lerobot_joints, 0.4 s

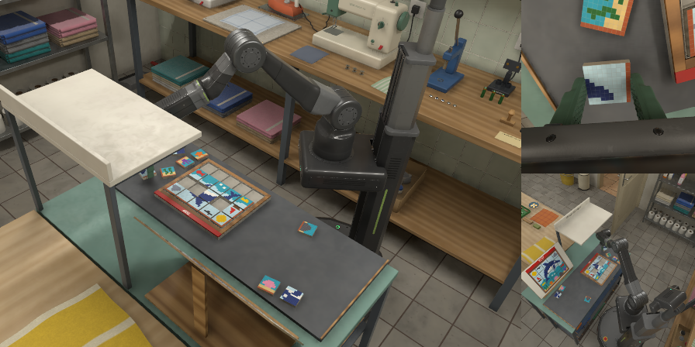R joints -22 62 54 0 65 -15, 699 185 59, 1 0 -100, -60 80 0, 47. Torso joints 452. Base. Camera 359 1421 1081, -2 -77 -63, -100 -2 6
{"j1.pos": -21.9, "j2.pos": 61.6, "j3.pos": 53.5, "j4.pos": -0.2, "j5.pos": 64.5, "j6.pos": -15.3, "grip.pos": 43, "t1.pos": 452.1, "forward.pos": 0.0, "left.pos": 0.0, "turn_left.pos": 0.0}

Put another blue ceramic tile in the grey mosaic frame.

{"j1.pos": -22.9, "j2.pos": 58.5, "j3.pos": 58.0, "j4.pos": -0.3, "j5.pos": 63.7, "j6.pos": 14.5, "grip.pos": 34, "t1.pos": 452.1, "forward.pos": -0.1, "left.pos": 0.0, "turn_left.pos": 0.0}
